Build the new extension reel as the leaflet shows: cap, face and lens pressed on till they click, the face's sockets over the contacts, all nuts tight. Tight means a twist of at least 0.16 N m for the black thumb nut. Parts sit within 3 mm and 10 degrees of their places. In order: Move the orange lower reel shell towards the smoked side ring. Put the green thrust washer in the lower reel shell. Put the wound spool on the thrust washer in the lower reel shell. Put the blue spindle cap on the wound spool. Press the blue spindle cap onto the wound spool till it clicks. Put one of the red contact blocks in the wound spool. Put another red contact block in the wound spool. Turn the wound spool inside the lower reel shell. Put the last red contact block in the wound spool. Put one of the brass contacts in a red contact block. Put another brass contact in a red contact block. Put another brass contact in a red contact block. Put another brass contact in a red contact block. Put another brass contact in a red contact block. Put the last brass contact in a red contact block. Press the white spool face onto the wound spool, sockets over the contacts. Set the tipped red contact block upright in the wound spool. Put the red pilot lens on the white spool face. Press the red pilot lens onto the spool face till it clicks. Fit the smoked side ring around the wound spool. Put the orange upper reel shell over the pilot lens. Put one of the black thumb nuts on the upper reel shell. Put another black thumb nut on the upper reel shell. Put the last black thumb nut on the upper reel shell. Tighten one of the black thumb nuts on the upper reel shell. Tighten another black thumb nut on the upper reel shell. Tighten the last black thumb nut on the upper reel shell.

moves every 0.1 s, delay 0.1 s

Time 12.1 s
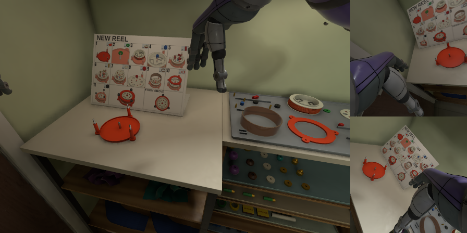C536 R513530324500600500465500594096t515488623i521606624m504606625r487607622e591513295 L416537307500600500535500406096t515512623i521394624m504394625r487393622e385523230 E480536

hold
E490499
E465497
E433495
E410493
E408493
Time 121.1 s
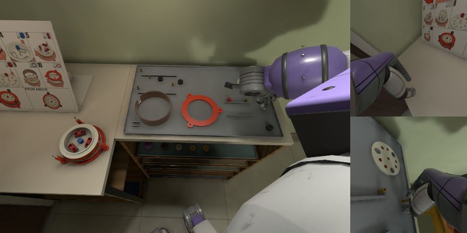C560 R584625336538590478566491575007t515531624i515562625m506544573r490540566e603540297 L366598281500600500596500473009t515471624i515436625m507457574r490460566e382536200 E471560

Ri500500501m500500501
Rt500503500i500496500
Rt500504500i501495500
Rt500504500i501494500
Rt500504500i501495500
Rt500503500i500495500
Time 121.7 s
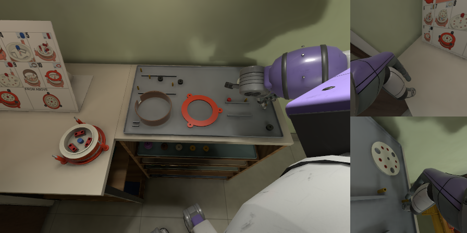C560 R584625336538590478566491575000t515535624i516556626m506544574r490540567e603540297 L366598281500600500596500473009t515471624i515436625m507457574r490460566e382536200 E471560

Rt500504500i501495500
Rt500502499i500496498r500500499
Rt500504498i501494497m500500497r500500497
R500499500t501505498
R500494500t501508498i501494498m500500497r500500497
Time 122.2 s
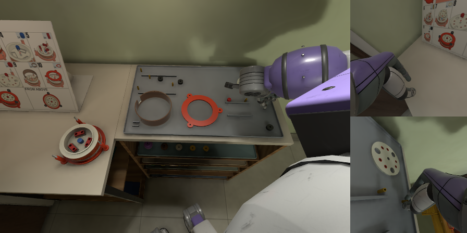C560 R584625335538590478566491575000t515536624i516554625m506544572r490540564e604539297 L366598281500600500596500473009t515471624i515436625m507457574r490460566e382536200 E471560

R499485500m500500497r500500497
R495470501t501507499m500500497r500500497
R488459502500498500500
R475466504500489500500i501492498m500500497r500501498
R464483505500480500500
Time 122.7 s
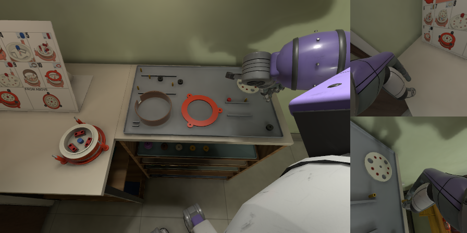C560 R580611336539590481561490579000t515537624i516555626m506544568r490541560e605534296 L366598281500600500596500473009t515471624i515436625m507457574r490460566e382536200 E471560

R453494506499474500500e489512511
R445495508500472500500
R442494509500472500500
R443495507500472500500
R441494507500471501500
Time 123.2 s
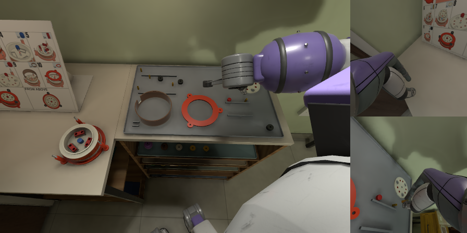C560 R553608341544590501517491598000t515537625i516554626m506544566r490541559e598542303 L366598281500600500596500473009t515471624i515436625m507457574r490460566e382536200 E471560

R444494508500472501500
R443494508500472500500
R443495508500471500500e479509514
R443495508500471501500e479506514
R444494509500472501500e480505513
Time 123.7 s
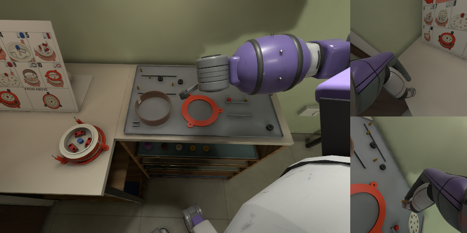C560 R524604346538590521468491594000t515537625i516554626m506544566r490541559e588548309 L366598281500600500596500473009t515471624i515436625m507457574r490460566e382536200 E471560

R443494508500472501500e479506512
R444494506500472501500e480503511
R445497499500472501500e480504510
R446499490500472501500e480505509
R446501479500472501500e478507509
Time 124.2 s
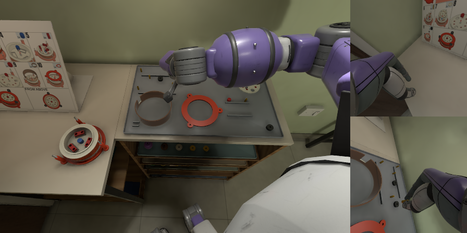C560 R494602347523590537427491568000t515537625i516554626m506544566r490541559e576551315 L366598281500600500596500473009t515471624i515436625m507457574r490460566e382536200 E471560

R446501472500472501500e476507508
R448503468499472501500e474508507
R447502467499472501500e472506507
R449504468499473500500e470505507
R448503468500473500500e467503507
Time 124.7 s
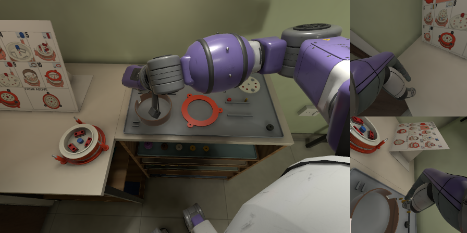C560 R466603331503590543404491525000t515537625i516554626m506544566r490541559e562554319 L366598281500600500596500473009t515471624i515436625m507457574r490460566e382536200 E471560

R449503469500474501500e465502507
R448503469500473501500e463499506
R448503469499473501500e460496505
R448502469499473501500
R448503469499473500500
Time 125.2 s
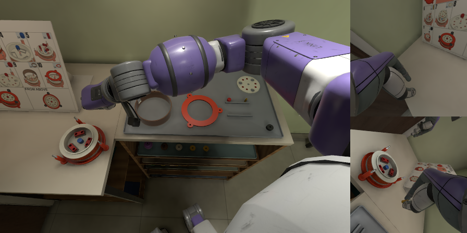C560 R438605315482590540403491478000t515537625i516554626m506544566r490541559e541553322 L366598281500600500596500473009t515471624i515436625m507457574r490460566e382536200 E471560

R449503470500474500500
R454505473500476500500
R462508478499480500500
R477506488499489501500e474488497
R491502495499496501500e490494499
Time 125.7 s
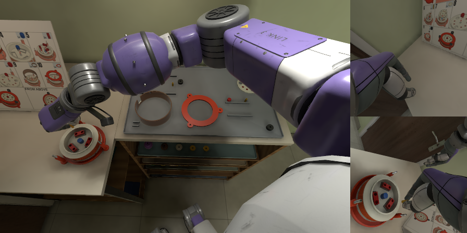C560 R417608302469590531417491444000t515537625i516554626m506544566r490541559e520547321 L366598281500600500596500473009t515471624i515436625m507457574r490460566e382536200 E471560

hold
hold
R500509500502500498500
R499517500504500497500
R499523499
